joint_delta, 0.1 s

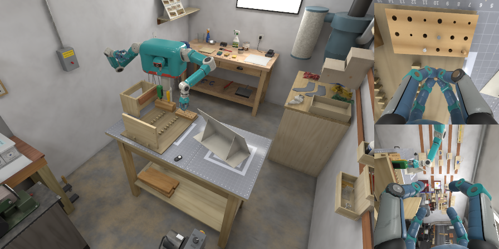R joints 11 44 24 133 126 -69 16, 303 -226 1383, 15 99 -1, 71 -10 69, 55, tips 0 -35 123, 34 0 123, 0 34 123, -34 0 123. L joints 74 76 -91 97 95 -66 -17, 453 411 1079, 0 0 -100, -63 78 0, 2, tips 0 6 122, 7 0 122, 0 -9 123, -8 0 122. Torso joints 649. Base. Camera 1813 994 2123, -72 -29 -63, -38 93 0

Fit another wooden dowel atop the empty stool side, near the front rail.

R499499500500500500499501t500500500i500500500m500500500r500500500 L552447498493514466588498t500484488i476500483m500526481r523500483 B500500500
